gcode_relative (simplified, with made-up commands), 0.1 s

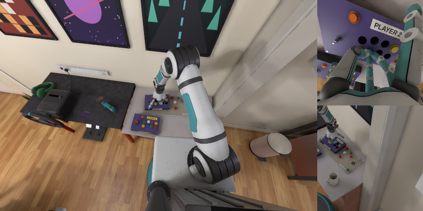R 548 216 69, 0 0 -100, -50 -87 0, 0, tips 0 -6 142, 104 -34 137, 6 7 145, -7 7 145, -102 -33 138. Camera 9 193 969, 48 3 -87, 6 -100 0

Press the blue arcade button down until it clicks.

G91 G1 X-3.1 Y-11.2 Z0.4 A0.0 B0.1 C-1.2 S29.1
M100 (thumb) 0.0 -3.7 0.8
M100 (index) 1.8 -0.4 -1.4
M100 (middle) 2.2 3.0 0.4
M100 (ring) -2.3 3.0 0.4
M100 (little) -1.8 -0.4 -1.5
